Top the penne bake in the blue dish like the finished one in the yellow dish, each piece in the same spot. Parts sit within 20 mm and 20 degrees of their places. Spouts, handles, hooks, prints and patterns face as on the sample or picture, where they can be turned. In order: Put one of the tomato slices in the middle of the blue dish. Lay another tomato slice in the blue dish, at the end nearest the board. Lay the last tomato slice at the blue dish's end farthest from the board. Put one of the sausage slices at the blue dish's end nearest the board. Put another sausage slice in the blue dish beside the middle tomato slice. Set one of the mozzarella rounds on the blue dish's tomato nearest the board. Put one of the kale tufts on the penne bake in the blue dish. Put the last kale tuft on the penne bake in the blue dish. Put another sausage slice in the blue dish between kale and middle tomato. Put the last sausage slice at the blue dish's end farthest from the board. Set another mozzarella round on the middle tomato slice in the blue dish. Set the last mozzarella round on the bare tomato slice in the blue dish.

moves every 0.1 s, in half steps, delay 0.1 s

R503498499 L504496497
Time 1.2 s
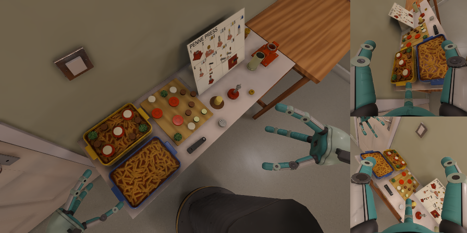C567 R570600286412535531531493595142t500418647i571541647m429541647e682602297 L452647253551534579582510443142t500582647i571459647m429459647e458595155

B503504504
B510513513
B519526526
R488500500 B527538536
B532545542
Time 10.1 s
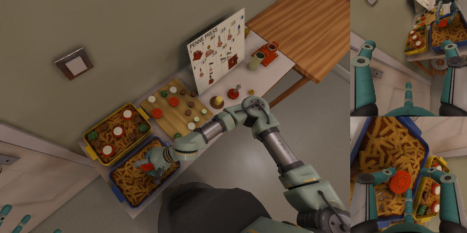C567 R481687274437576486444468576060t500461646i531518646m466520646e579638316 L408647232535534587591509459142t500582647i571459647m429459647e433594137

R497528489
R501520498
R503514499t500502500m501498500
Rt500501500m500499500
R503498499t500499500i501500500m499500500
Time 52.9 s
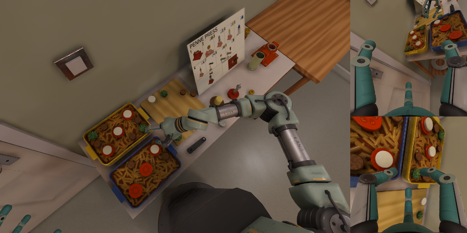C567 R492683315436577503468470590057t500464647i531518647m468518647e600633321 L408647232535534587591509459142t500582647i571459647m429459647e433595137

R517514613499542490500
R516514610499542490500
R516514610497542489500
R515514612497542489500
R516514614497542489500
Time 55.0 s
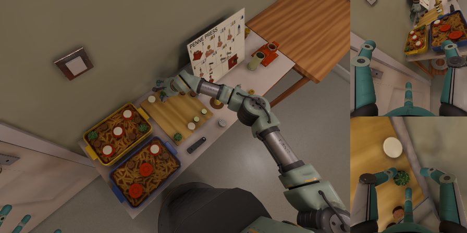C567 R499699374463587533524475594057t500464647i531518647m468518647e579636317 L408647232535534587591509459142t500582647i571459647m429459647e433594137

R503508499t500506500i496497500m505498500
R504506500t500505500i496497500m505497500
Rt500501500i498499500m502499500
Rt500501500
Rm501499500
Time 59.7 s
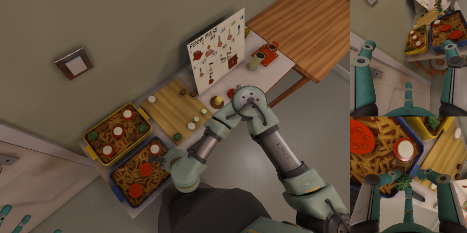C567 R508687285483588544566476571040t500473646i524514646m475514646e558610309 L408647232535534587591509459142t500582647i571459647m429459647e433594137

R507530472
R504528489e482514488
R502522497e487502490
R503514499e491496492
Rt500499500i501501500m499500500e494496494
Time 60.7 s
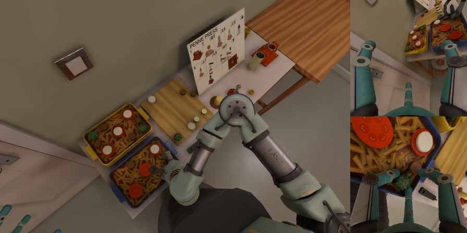C567 R509693280484588544567477571051t500467646i529517647m471517647e554611306 L408647232535534587591509459142t500582647i571459647m429459647e433594137

hold
R503496499
R503484499m498500500
R503470502500504500500m499500500
R509458521499512502500t500501500
R516456546497524501500t500499500i502501500m498501500
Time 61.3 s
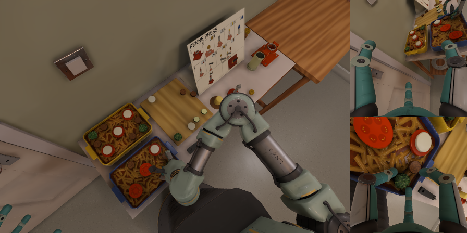C567 R509690280485588544568477570055t500464647i530517647m470517647e555608307 L408647232535534587591509459142t500582647i571459647m429459647e433594137

R522468567496534500500
R523484577494542499500t500499500
R524498580493544501500
R523506577493546501500
R525512578495546502500
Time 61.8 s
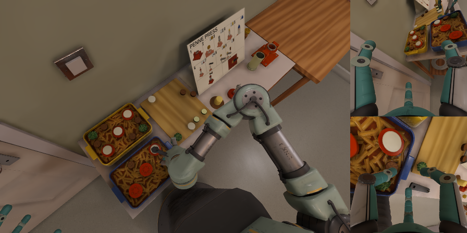C567 R513686295497590543584479550058t500463647i532518647m468518647e566607313 L408647232535534587591509459142t500582647i571459647m429459647e433594137

R524518575496546500500
R524526571496540500500
R520532559496534500500
R515534543497524501500
R509532525498514499500
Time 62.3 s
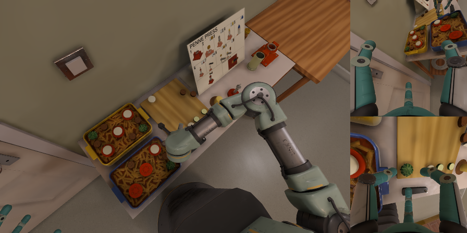C567 R518691310509592538595481523058t500463647i532518647m468518647e573613316 L408647232535534587591509459142t500582647i571459647m429459647e433594137

R505522512500506500500
hold
hold
hold
R506514506
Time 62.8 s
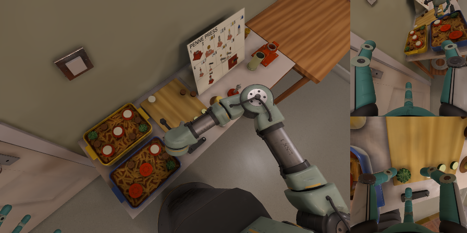C567 R519695312511592538596481519058t500463647i532518647m468518647e573616316 L408647232535534587591509459142t500582647i571459647m429459647e433594137

R507530513
R508536514
R506530510t500504500i496498500m504498500
R503518504t500505500i496497500m505497500
R502508501t500505500i496497500m505497500
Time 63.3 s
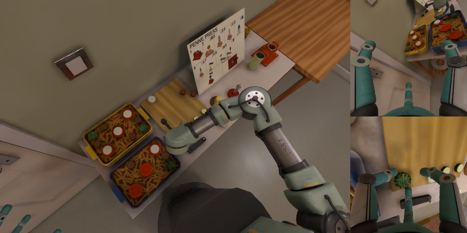C567 R519701314511592538596481519052t500466646i529517647m471517647e573620317 L408647232535534587591509459142t500582647i571459647m429459647e433594137

Rt500505500i496497500m504497500
Rt500504500i496498500m503497500
Rt500501500i498499500m501498500
Rm501498500
hold
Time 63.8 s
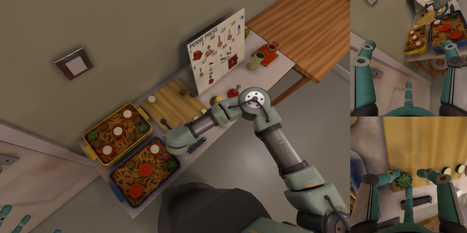C567 R519701314510592537596481519043t500470646i525514647m475515647e574620317 L408647232535534587591509459142t500582647i571459647m429459647e433594137

Rt500501500i499500499
hold
hold
R504496500
R505484498
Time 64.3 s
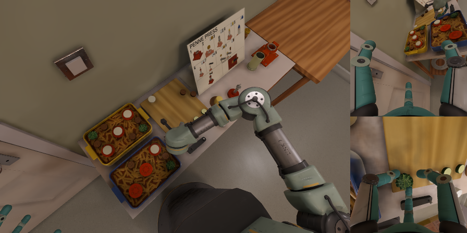C567 R519701314511592537596481519041t500470646i524514646m476514646e574620317 L408647232535534587591509459142t500582647i571459647m429459647e433594137

R504464500m501499500e502484501
R503446499
R503454499
R504474497
hold
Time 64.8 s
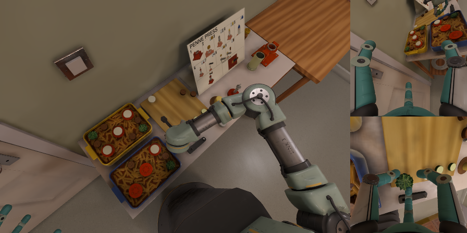C567 R520694314511592538596481519041t500471646i524514646m477513646e575615317 L408647232535534587591510459142t500582647i571459647m429459647e433594137

hold
hold
R497482496500492500500
R490468490500484500500
R474458476500472500500
R462460465500464500500
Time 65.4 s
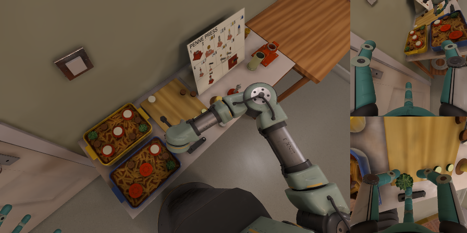C567 R518691314509592538595481524041t500471646i524514646m477513646e574612317 L408647232535534587591509459142t500582647i571459647m429459647e433594137

R450468458500458500500
R448476457500456500500
R448484457501456503500
R452488459501456503500
R454492460501454503500
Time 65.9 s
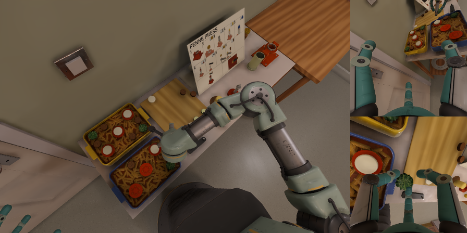C567 R507686305497592539583481553040t500471646i524514646m477513646e567608313 L408647232535534587591509459142t500582647i571459647m429459647e433594137

R454494463500454500500
R454496463500454500500
R456496464500454500500
R458496465500454500500
R458496465499454502500
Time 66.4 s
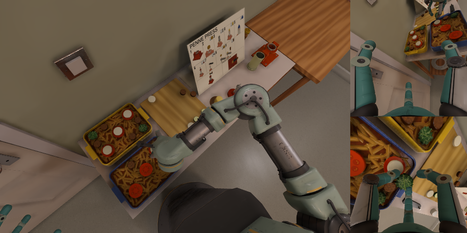C567 R495685296482592535557480580040t500471646i524514646m477513646e562608311 L408647232535534587591509459142t500582647i571459647m429459647e433594137

R458496465501456503500
R458498465501456503500
R460498466502454501500
R459498468500454500500
R459496468500454500500
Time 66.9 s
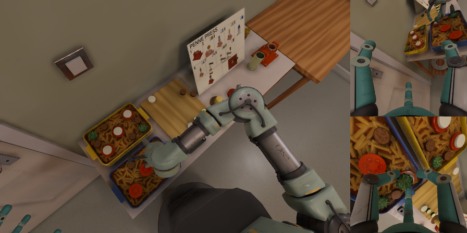C567 R486685290472592529530480593040t500471646i524514646m477513646e558608309 L408647232535534587591509459142t500582647i571459647m429459647e433594137

R457496467499454502500
R458496465499454502500
R456496464499456502500
R456496464501456503500
R454498463502454501500e473518483
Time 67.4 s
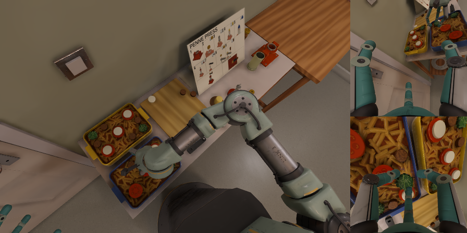C567 R475685282464592517497481598040t500471646i524514646m477513646e554610306 L408647232535534587591509459142t500582647i571459647m429459647e433594137

R452498464502454501500
R449500460500454500500
R447500459499456502500
R444502457499456502500
R446506458501458503500
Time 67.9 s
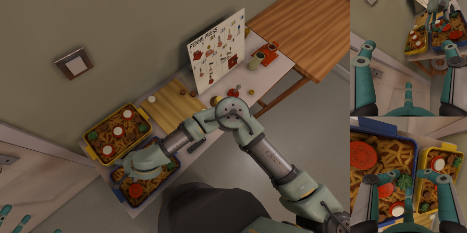C567 R464685274460591504465480591040t500471646i524514646m477513646e548613301 L408647232535534587591509459142t500582647i571459647m429459647e433594137

R447512459502462501500
R460520466502472501500
R471526474500480500500
R485528487
R497526494
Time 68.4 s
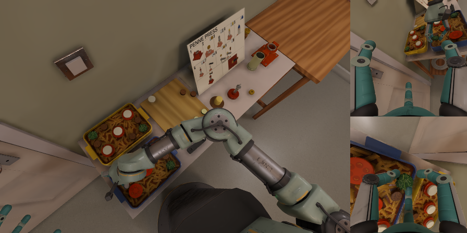C567 R453689266460591495444480581040t500471646i524514646m477513646e540618295 L408647232535534587591509459142t500582647i571459647m429459647e433594137

R503520499
R503512499
Rt500499500i502501501m499501500
Rt500497500i504502501m496502500
Rt500495500i505503501m494504500
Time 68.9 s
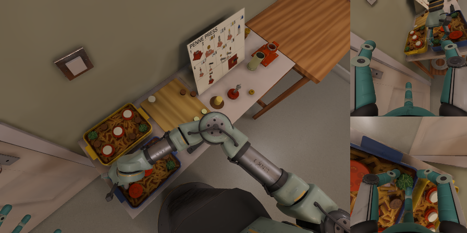C567 R453693266459591495444480580042t500470646i525515646m476514646e540621295 L408647232535534587591509459142t500582647i571459647m429459647e433594137

hold
Rt500496501
hold
hold
R503482499
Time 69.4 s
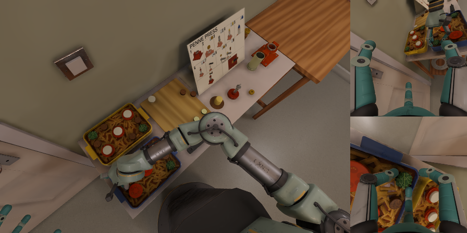C567 R453693266459591495444480580052t500466646i529517647m471517646e540621295 L408647232535534587591509459142t500582647i571459647m429459647e433594137

R506466501
R518446517500506500500
R534438537500512500500t500501500i499499500m500499500
R557448566500522500500t500503499i497498499m503498499
R575468588500528500500t500501500i499500500m500499500
